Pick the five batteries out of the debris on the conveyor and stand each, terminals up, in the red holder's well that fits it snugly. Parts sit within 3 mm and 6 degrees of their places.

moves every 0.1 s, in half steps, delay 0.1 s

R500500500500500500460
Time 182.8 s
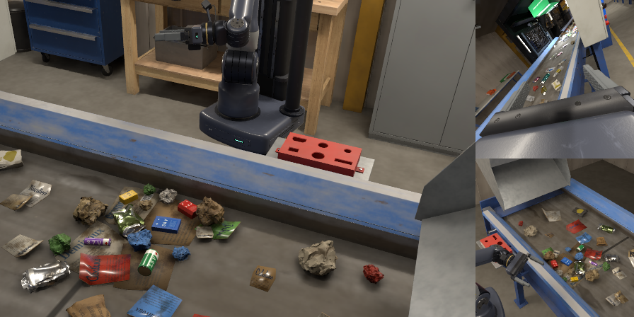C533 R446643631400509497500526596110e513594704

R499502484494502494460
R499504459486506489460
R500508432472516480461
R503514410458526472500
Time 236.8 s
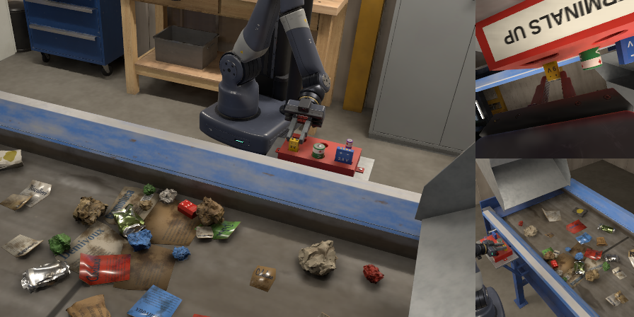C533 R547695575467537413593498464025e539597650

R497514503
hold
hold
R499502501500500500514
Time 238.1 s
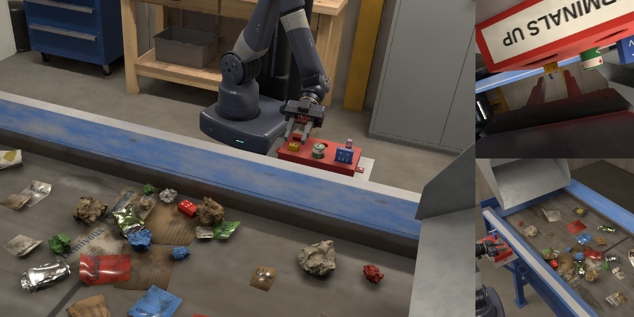C533 R546693575466537414592495461038e537596651

R408458461506558460500
R403478459510560456500
R407496460513552448500
R414506461509544438500
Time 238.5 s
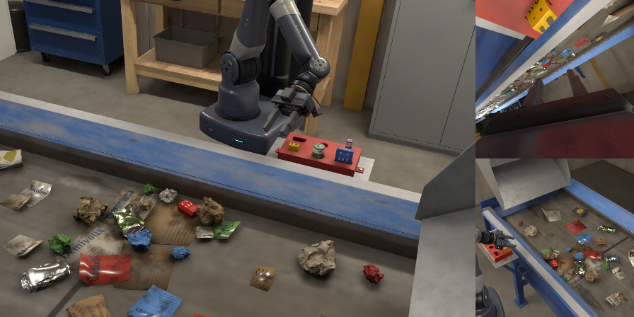C533 R529684567447553434565475429050e524592654

R420510461500536432500
R425514459492530429500
R424520454485530431500
R417524450483534435500
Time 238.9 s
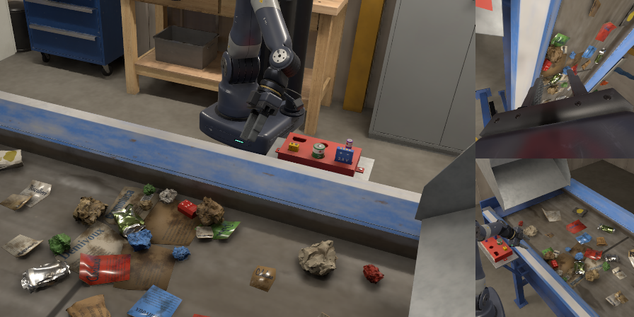C533 R511686558464577448524454415050e515591655

R407536449493544442500
R404546451507550451500
R415556460528548455500
R432560471544540456500
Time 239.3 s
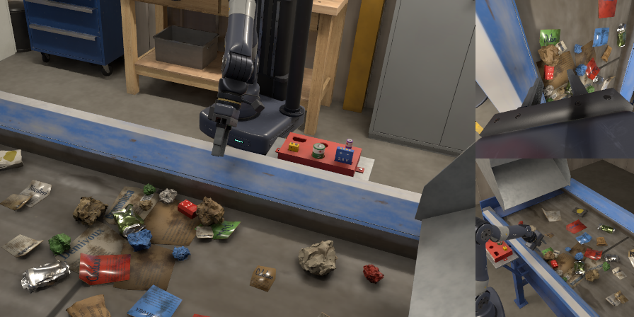C533 R492693546484586452474449418050e507594643

R444570477547530454500
R453574481538522454500
R466564486521516465500
R480546491509510477500
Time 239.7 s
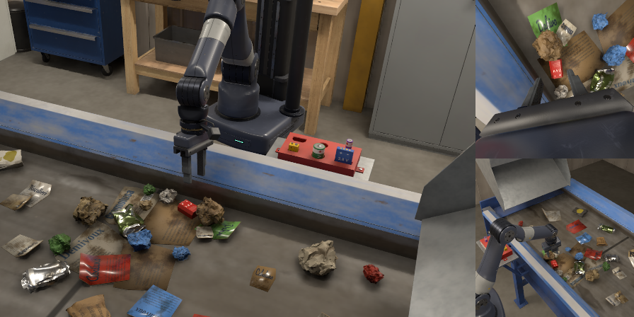C533 R479708540508598483443491418050e494608620

R492524497500506489500
R497506500499502496500
hold
hold
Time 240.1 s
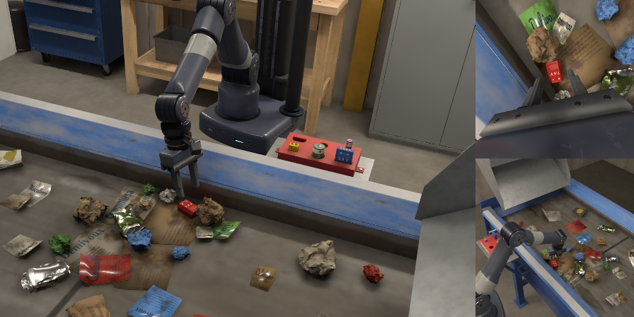C533 R476715539518597486438500421050e489613615

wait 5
R503498503
hold
R501498504
hold
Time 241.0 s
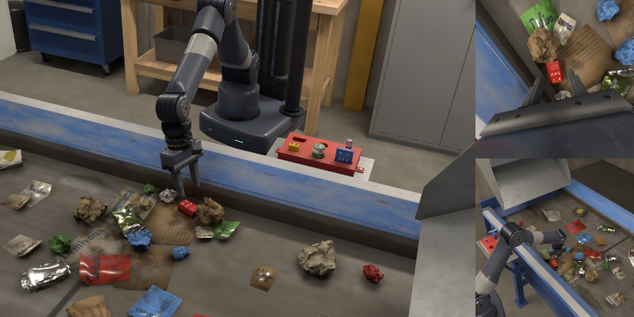C533 R476714539518597486439500421050e489613615

hold
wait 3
R501524501500508500500
R503550500500514500500
R504562501
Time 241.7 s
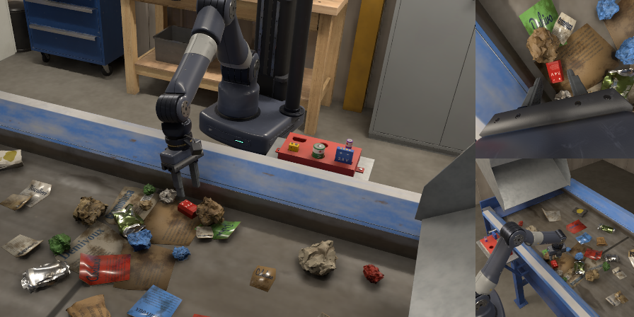C533 R476716539518597486437500422050e489614614

R501556501
R500546503
R500530503
R500514503
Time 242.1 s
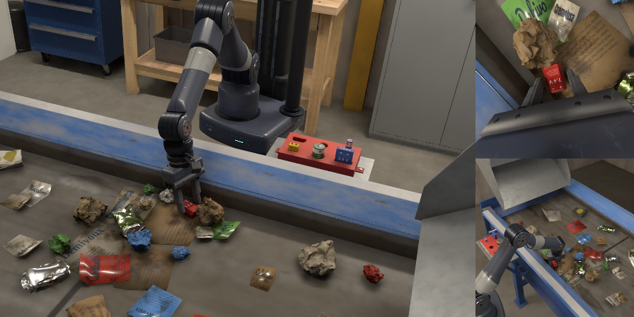C533 R477729539517597485434501425050e488619610

hold
hold
R500498503500500500460
R500498503500500500460
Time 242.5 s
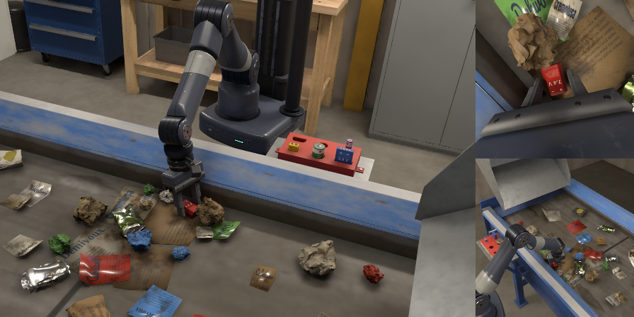C533 R477731539517597485434500425050e488620609

R499498501500500500460
R499498501500500500490
R500498503500500500490
R500498503500500500490
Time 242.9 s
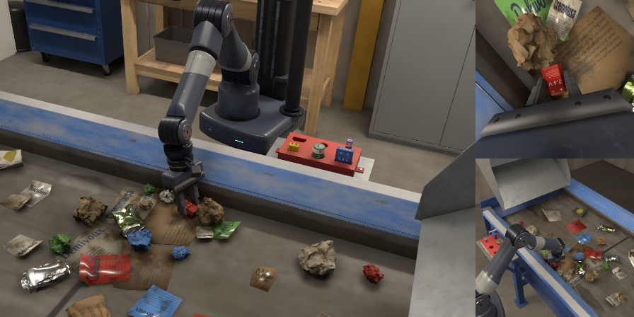C533 R477731539517597485434500425037e488620609

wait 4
R500476503
R500456503
R500450500
R500456500
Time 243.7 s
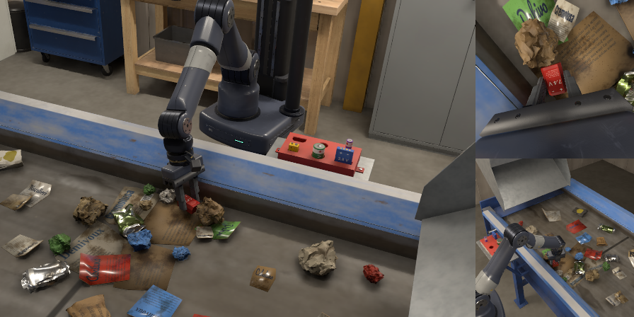C533 R477725539517597485434500425037e488618611

R500472503
hold
hold
hold
R496498496491504506500
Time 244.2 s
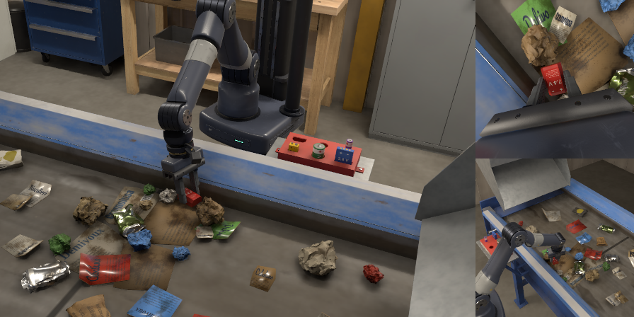C533 R477721539517597486434501425037e489615613

R489496489480508511500
R485494482469510517500
R479494476463512520500
R466496463476512513500
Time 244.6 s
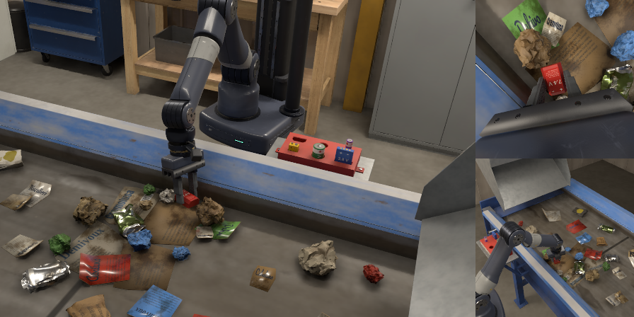C533 R475721536509596472431486429037e491612615

R454500453494512500500
R462508464517506489500
R479510484531498480500
R489516497530496482500
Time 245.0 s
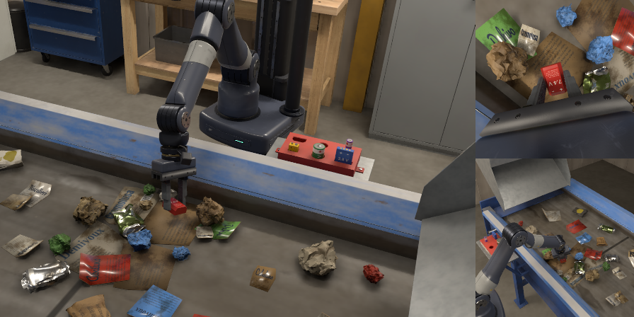C533 R467721528505594467426481436037e488617612

R493524499521496487500
R496530499511498494500
R499532501
R500528503
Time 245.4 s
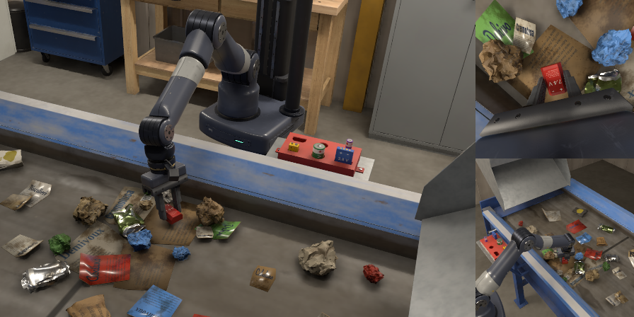C533 R465726526515597484427500432037e483627604

R500518503
R500510503
hold
hold
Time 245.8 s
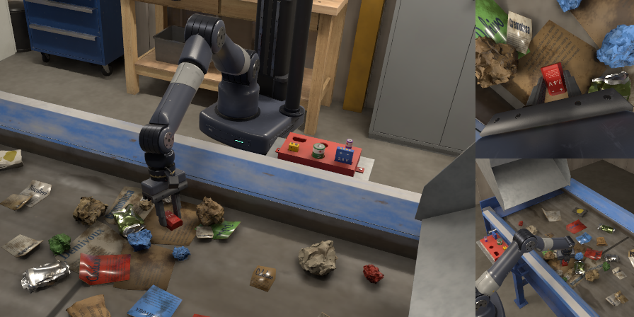C533 R465731526515597483427500432037e482629603

R500502503500500500514
R500502503500500500513
hold
hold
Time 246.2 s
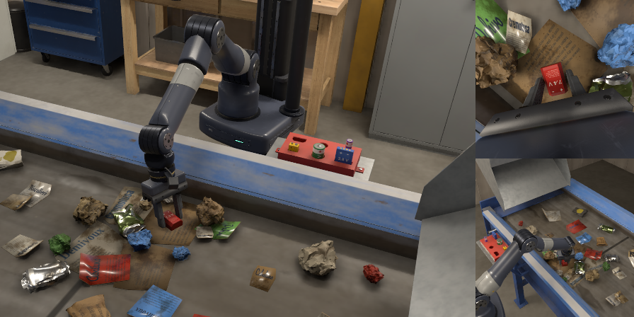C533 R465732526516597484427500432050e482629603

R500494503496500496500
R499486504486500486500
R497480506475500477500
R494478508465500467500
